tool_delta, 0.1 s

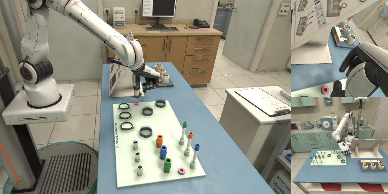R 2 489 828, 2 100 0, 49 -1 87, 14, tips 25 41 155, 24 93 157, 9 62 105, -14 57 93, -30 55 84. Base. Camera 541, 2 52 86, 100 -4 0

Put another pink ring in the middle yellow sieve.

R508472517502502486499t500501500i500500500m500500501r500500500l501500500 B500500500
